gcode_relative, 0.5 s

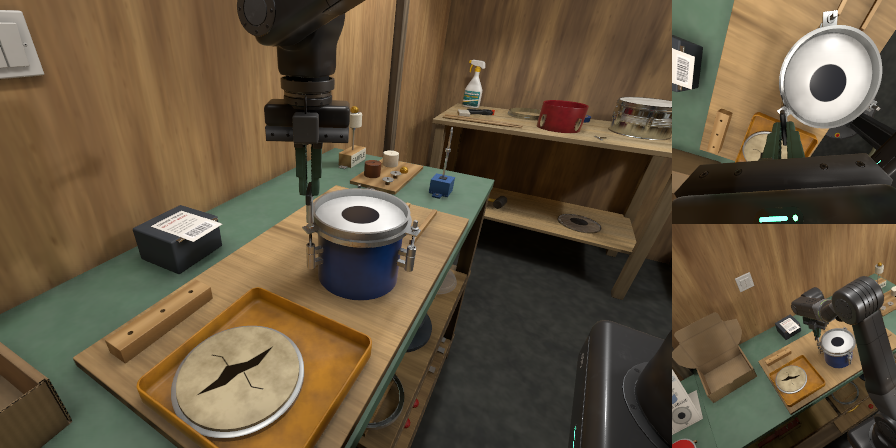R 577 9 1016, 0 0 -100, -84 -55 0, 7. Base. Camera 269 395 1230, 48 -72 -49, -82 -57 2

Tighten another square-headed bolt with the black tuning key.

G91 G1 X0.0 Y0.4 Z0.2 A-0.2 B0.0 C-56.6 S0.5
